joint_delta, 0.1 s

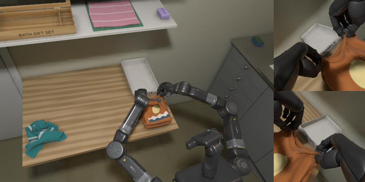R joints 123 25 -84 78 -106 67 -136, 706 -48 102, 10 11 -99, 96 26 13, 0, tips 17 44 122, 23 57 125, 4 56 124, -12 52 121, -27 54 109. L joints 110 29 -66 81 66 -71 31, 708 80 95, 14 -14 -98, -92 35 -18, 0, tips 17 -46 121, 22 -59 126, 5 -56 125, -13 -51 122, -28 -53 109. Torso joints 85. Base. Camera -48 537 1244, 56 -30 -77, -36 -93 9

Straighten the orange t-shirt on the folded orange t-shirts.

R505504502512491497509500t501523489i497483493m500494497r500501500l500500500 L513496502493504483498500t501480490i498519492m500507497r500499500l500499500 B500500500
